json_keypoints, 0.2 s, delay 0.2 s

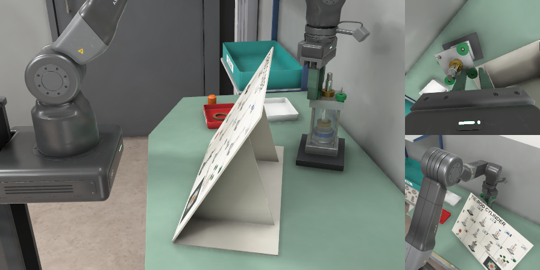R 647 -11 176, 0 -1 -100, -54 -84 1, 28. Base. Camera 373 -956 531, 1 90 -44, 100 -2 -2
{"arm": {"points": [647.4, -10.2, 295.8, 659.8, 9.6, 175.6, 633.8, -31.4, 175.9]}, "base": [0.0, 0.0, 0.000]}

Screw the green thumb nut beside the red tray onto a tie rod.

{"arm": {"points": [646.5, -11.1, 295.6, 649.3, -0.8, 175.7, 644.3, -20.6, 175.6]}, "base": [0.1, 0.1, 0.000]}
